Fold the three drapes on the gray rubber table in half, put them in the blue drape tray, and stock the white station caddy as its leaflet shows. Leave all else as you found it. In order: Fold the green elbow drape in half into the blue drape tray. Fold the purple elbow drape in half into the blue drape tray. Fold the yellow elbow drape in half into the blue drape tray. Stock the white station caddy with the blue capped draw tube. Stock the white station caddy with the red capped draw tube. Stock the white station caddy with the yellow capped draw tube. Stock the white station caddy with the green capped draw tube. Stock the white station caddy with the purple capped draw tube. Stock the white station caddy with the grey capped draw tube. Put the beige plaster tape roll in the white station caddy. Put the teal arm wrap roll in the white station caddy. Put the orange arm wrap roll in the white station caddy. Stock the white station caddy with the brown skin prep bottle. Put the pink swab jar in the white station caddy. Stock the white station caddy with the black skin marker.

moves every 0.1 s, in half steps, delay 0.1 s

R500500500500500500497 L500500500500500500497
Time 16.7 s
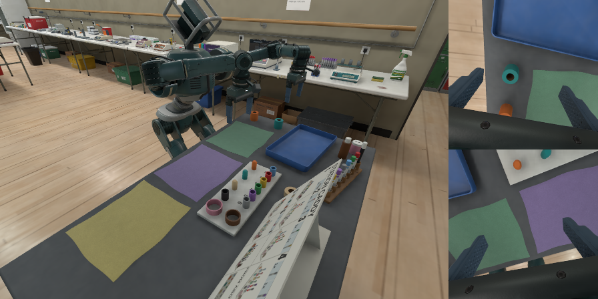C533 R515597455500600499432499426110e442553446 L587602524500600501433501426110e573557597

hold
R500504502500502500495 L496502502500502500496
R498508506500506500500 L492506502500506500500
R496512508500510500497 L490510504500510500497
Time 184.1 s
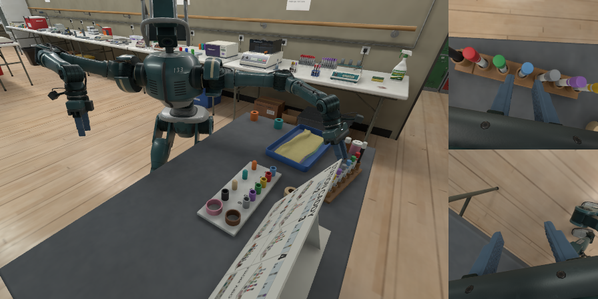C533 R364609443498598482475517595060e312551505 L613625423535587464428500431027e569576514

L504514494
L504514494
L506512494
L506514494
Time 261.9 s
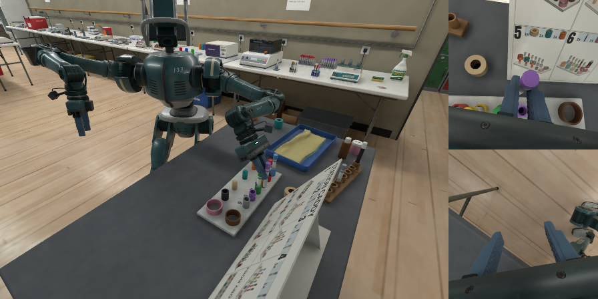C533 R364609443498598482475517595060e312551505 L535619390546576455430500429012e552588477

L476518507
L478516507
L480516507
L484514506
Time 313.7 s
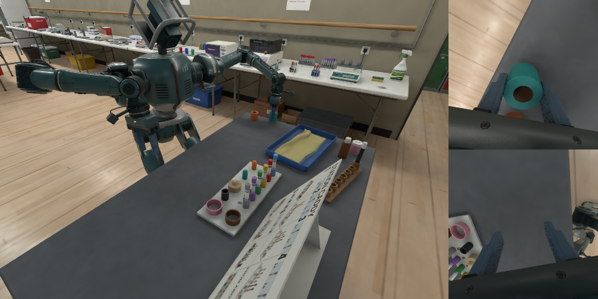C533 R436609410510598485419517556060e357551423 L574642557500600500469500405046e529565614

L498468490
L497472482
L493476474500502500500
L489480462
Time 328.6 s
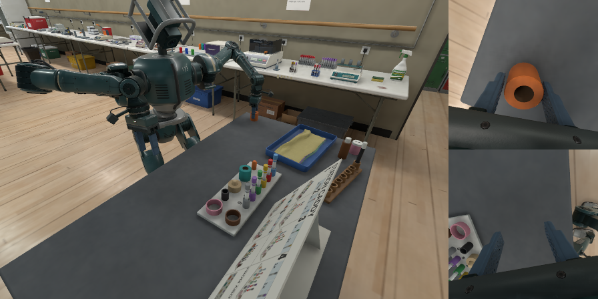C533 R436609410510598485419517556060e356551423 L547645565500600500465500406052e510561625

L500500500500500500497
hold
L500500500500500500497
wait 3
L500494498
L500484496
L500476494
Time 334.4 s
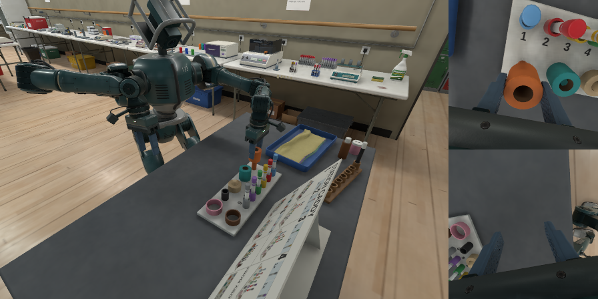C533 R436609410510598485419517556060e356551423 L531630437500600500443500418047e542586511

L500514500
L500512500
L500512500
L500512500
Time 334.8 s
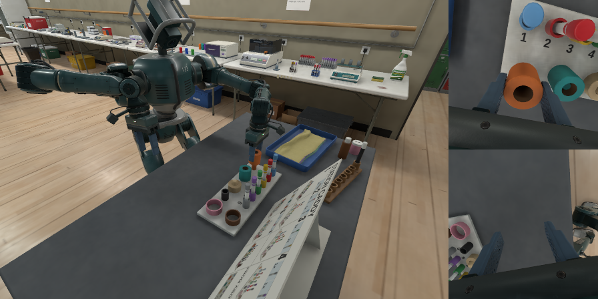C533 R436609410510598485419517556060e356551423 L531633437500600500443500418047e542588512

L500512500
L500514500
L500516500
L500518500
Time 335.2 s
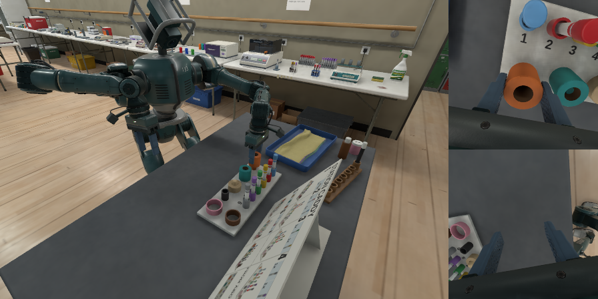C533 R436609410510598485419517556060e356551423 L532636437500600500443500418047e542589512

L500518500
L500516500
L500514500
L500512500
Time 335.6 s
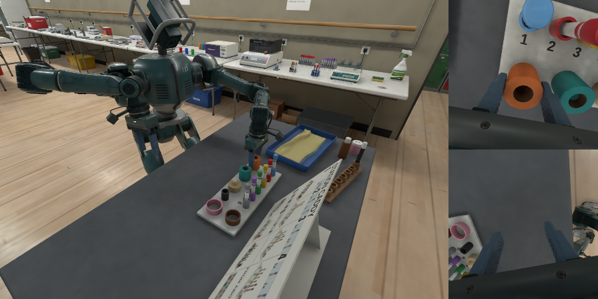C533 R436609410510598485419517556060e356551423 L532640437500600500443500418047e542591512

L500508500
hold
hold
hold
L500500500500502498509
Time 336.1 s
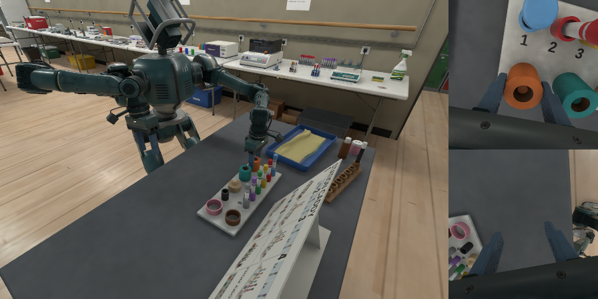C533 R436609410510598485419517556060e356551423 L532641437500600500443500418047e542592512

hold
L500500500500500500500
L500500500
hold
hold
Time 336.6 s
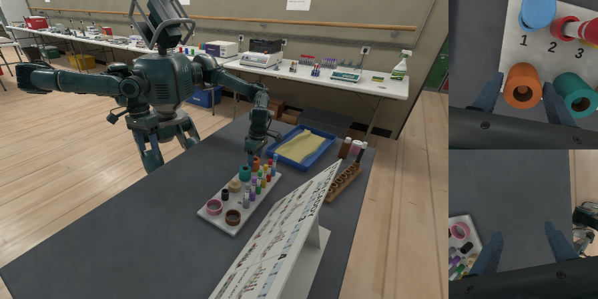C533 R436609410510598485419517556060e357551423 L532641437500600500442500418056e542592512

hold
L500498500
L500494500
L500486500
L498478500
L498470500
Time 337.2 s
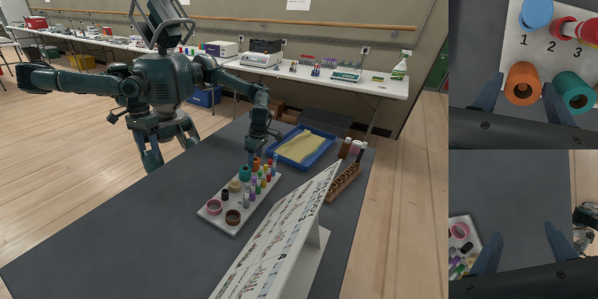C533 R436609410510598485419517556060e357551423 L532639437500600500442500418056e542591512

L500466500
L500466500
L500468504500500500503e506476504
L504470508498500498500e510478510
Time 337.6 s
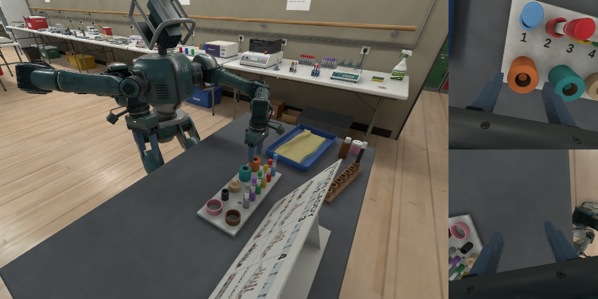C533 R436609410510598485419517556060e357551423 L531632438500600500442500418056e542588512

L510472510496500496503e512488516
L514476514496500494500
L514478516496500494500
L512484514496500496500
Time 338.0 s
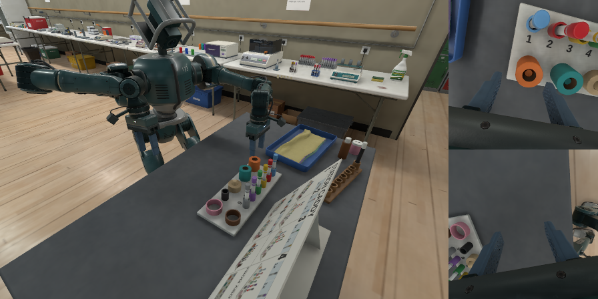C533 R436609410510598485419516556060e356551423 L533626440504600497442500418061e545585514

L508492508498500496500
hold
hold
hold
L500500502
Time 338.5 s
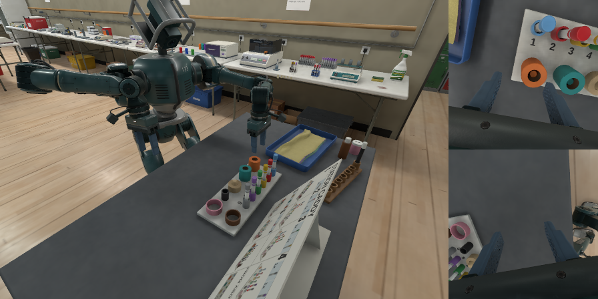C533 R436609410510598485419517556060e356551423 L535624442506600496442500418061e546584517

L502500502 B500500499
L504500504500498500500 B500500497
L504500504 B500501496
L504500506500498500500 B499501495
L508500508 B499501494
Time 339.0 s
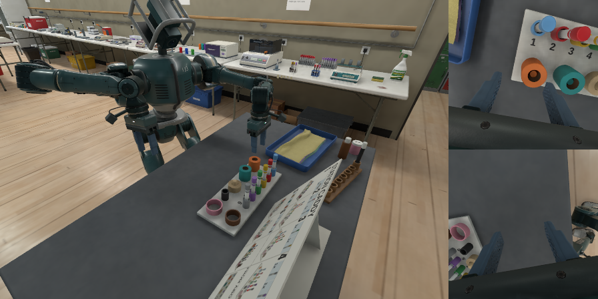C533 R436609410510598485419517556060e356551423 L535624442506600496442500418061e547584517

L510500510500496500500 B499501492
L512500510 B499501491
L512500512500496500500 B499501490
L512500514500496500500 B499502489
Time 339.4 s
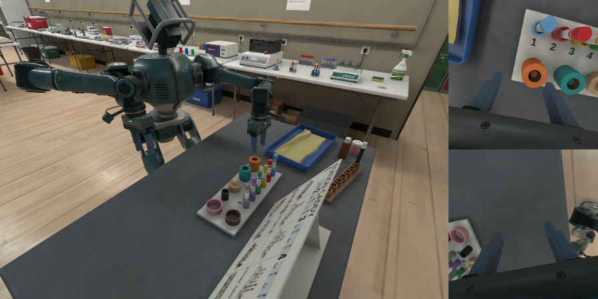C533 R432609410510598485421517558060e353551425 L535624442506600496442500418061e548584517

L514500516500494500500 B499502487
L516500516500494502500 B499502486
L516500516500494500500 B499502486
L517500521500494500500 B499502485
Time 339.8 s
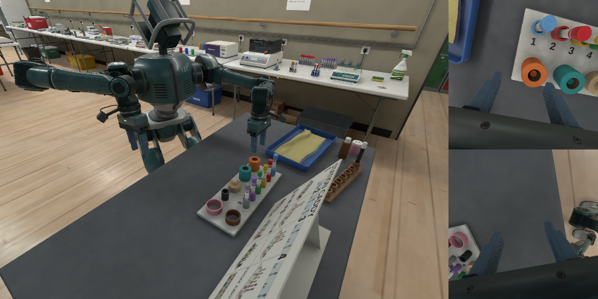C533 R428609411509598485423517562060e350551429 L535624442505600496442500418061e549585516

L519500523500494500500 B498502483
L521500523500492500500 B498503482
L519500523500492500500 B498503482
L521500525500492500500 B499503481
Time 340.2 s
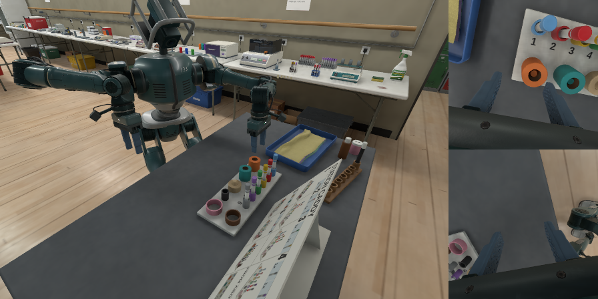C533 R422609412508598484426517566060e345551434 L535624442506600496443500418061e551585516

L521500525500492500500 B499503480
L523500525500492500500 B498503479
L525500527500492500500 B498503479
L525498529500492500500 B498503478
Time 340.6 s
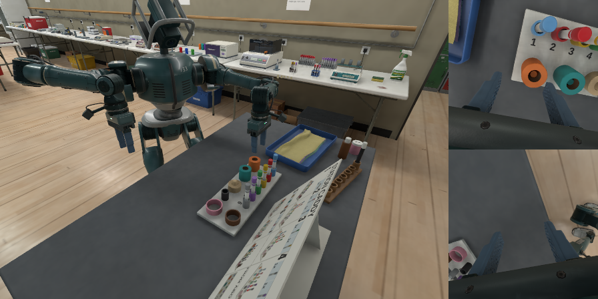C533 R415609414507598484431517570060e340551441 L535624442506600495443499418061e554586515

L525500529502490500500 B498503477
L525500529502490500500 B498503477
L525500529500490500500e515492532 B498503477
L525500531500492500500 B498503476
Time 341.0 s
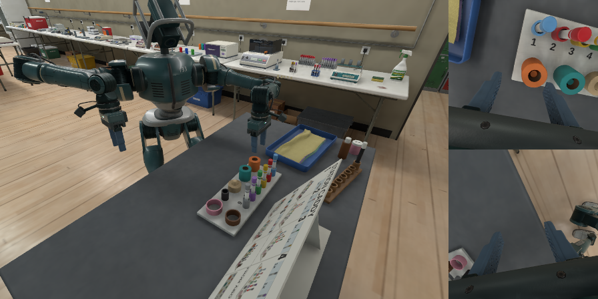C533 R407609416506598483436517575060e334551449 L535624442506600496443500418061e556586514

L527500531500490500500 B498504476
L527500531500490500500 B498504476
L527500531500490500500 B497503476
L527500531500490500500 B497503476
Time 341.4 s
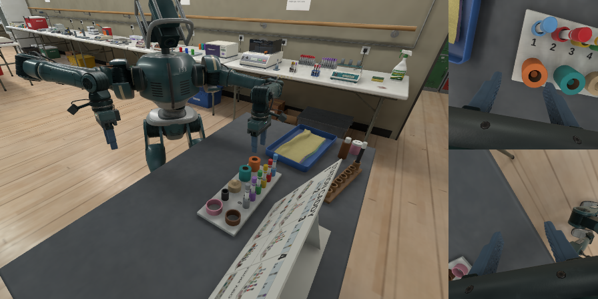C533 R400609420505598483442517579060e329551457 L535624442506600496443500418061e559585514

L527500531500490500500 B498503476
L527500529500490500500 B498504475
L525500529500492500500 B498504476
L525500531500492500500 B498503476
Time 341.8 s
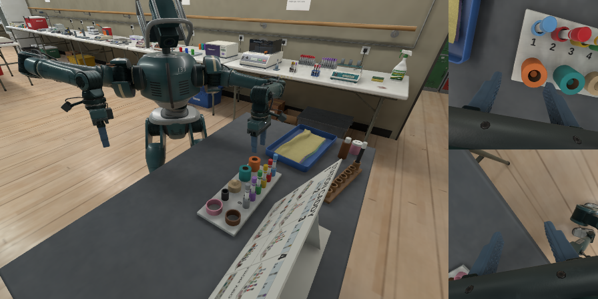C533 R393609423504598483447517583060e324551466 L535624442506600496443500418061e561584513

L527500531502490500500 B498503477
L525500529502490500500 B498503477
L525500529500490500500 B498504477
L525500527500492500500 B498504477
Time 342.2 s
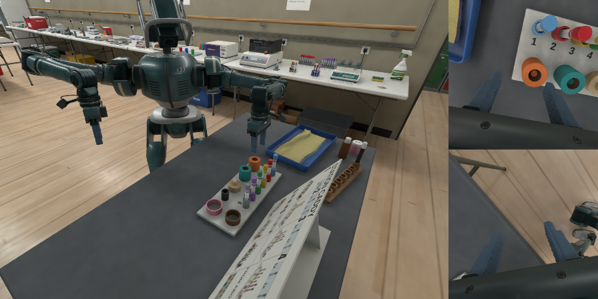C533 R384609428502598482454517587060e320551476 L535624442506600496443500418061e563584512

L525500527500492500500 B498503478
L523500527500492500500 B498502479
L521500525500492500500 B498503480
L521500525500492500500 B498503481
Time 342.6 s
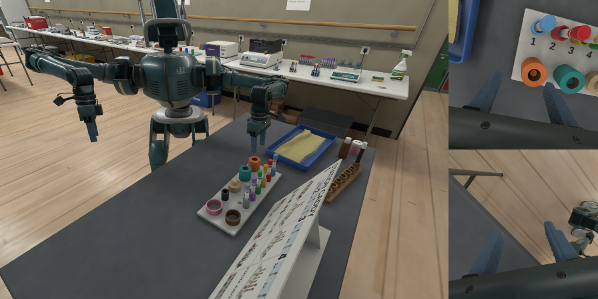C533 R378609433501598482460517590060e317551484 L535624442506600496442500418061e565583511

L521500525500492500500 B498503481
L519500523500492500500 B499502482
L519500521500494500500 B499502483
L519500519500494500500 B499502484
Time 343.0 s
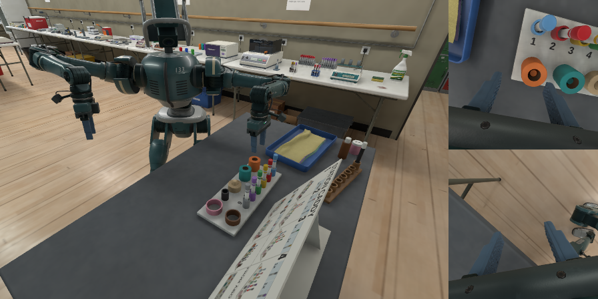C533 R373609436500598482465517592060e315551492 L535624442506600496443500418061e566581511

L517500519500494500500 B498503485
L516500516500494500500 B498502486
L514500516500494500500 B499502487
L512500514 B499502488
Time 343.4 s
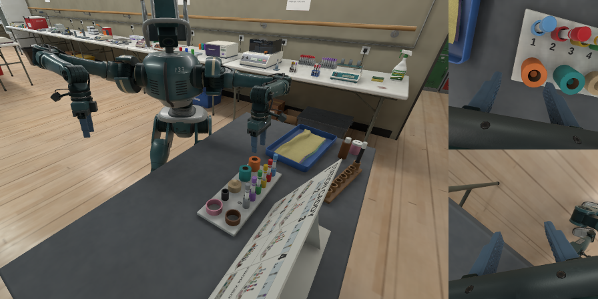C533 R369609440499598482469517594060e314551499 L535624442506600495443500418061e567580511

L512500512502496500500 B499502490
L512500512502496500500 B499501491
L510500510500496500500 B499501492
L508500508 B500501493
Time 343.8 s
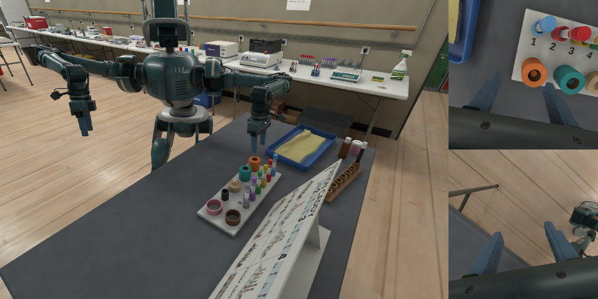C533 R367609443499598482472517595060e313551503 L535624442506600496442500418061e568579510

L506500506500498500500 B500501494
L504500504500498500500 B500500495
L504500504
B499500499
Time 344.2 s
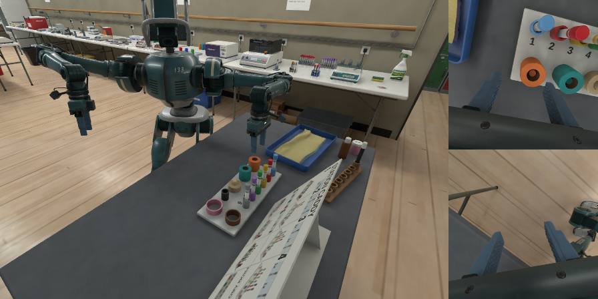C533 R365609444498598482474517595060e313551505 L535624442506600496442500418061e568578510

L502500502
hold
hold
L508498504
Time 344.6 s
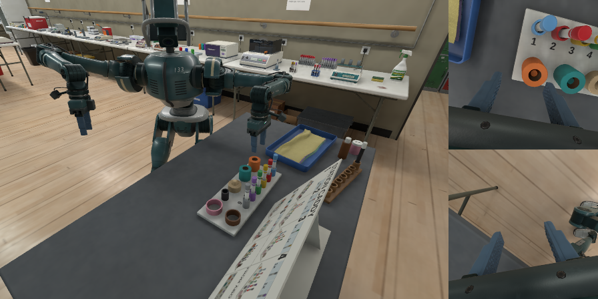C533 R365609444498598482474517595060e313551506 L535624442506600496442500418061e568578511

L520496509498500498500
L534494513498498496500
L545492519498498496500
L555490524498498496500
